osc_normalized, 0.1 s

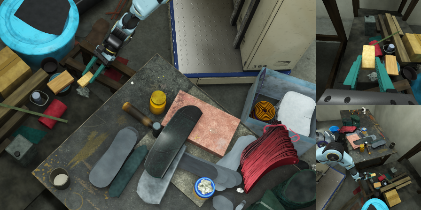R 526 -704 226, 53 -59 -61, -74 -67 0, 34. Camera 1371 -569 1938, -38 8 -92, 6 100 6

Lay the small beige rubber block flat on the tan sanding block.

[-0.033, -0.033, -0.081, 0.000, -0.001, -0.017, 0.99]
